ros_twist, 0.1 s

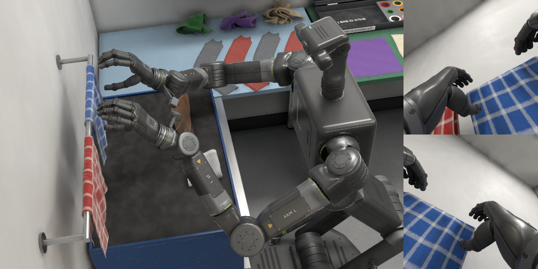R 646 -95 1347, 99 17 0, 0 -1 100, 66, tips 15 6 124, 21 87 125, 4 87 125, -13 88 122, -27 89 109. L 646 78 1348, 99 -15 0, 0 0 -100, 60, tips 15 -10 124, 21 -84 125, 4 -84 125, -13 -85 122, -28 -86 110. Base. Camera 464 1098 2286, -4 -70 -72, -99 13 -6

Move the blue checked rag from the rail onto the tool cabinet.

right_twist: {linear: {x: 0.052, y: 0.000, z: -0.002}, angular: {x: -0.08, y: 0.00, z: -0.09}}
right_gripper: {position: 0.066}
right_thumb: {thumb_x: 0.000, thumb_y: 0.000, thumb_z: 0.000}
right_index: {index_x: 0.000, index_y: 0.000, index_z: 0.000}
right_middle: {middle_x: 0.000, middle_y: 0.000, middle_z: 0.000}
right_ring: {ring_x: 0.000, ring_y: 0.000, ring_z: 0.000}
right_little: {little_x: 0.000, little_y: 0.000, little_z: 0.000}
left_twist: {linear: {x: 0.053, y: 0.001, z: -0.002}, angular: {x: 0.00, y: 0.00, z: 0.00}}
left_gripper: {position: 0.060}
left_thumb: {thumb_x: 0.000, thumb_y: 0.000, thumb_z: 0.000}
left_index: {index_x: 0.000, index_y: 0.000, index_z: 0.000}
left_middle: {middle_x: 0.000, middle_y: 0.000, middle_z: 0.000}
left_ring: {ring_x: 0.000, ring_y: 0.000, ring_z: 0.000}
left_little: {little_x: 0.000, little_y: 0.000, little_z: 0.000}
cmd_vel: {linear: {x: 0.000, y: 0.000}, angular: {z: 0.00}}
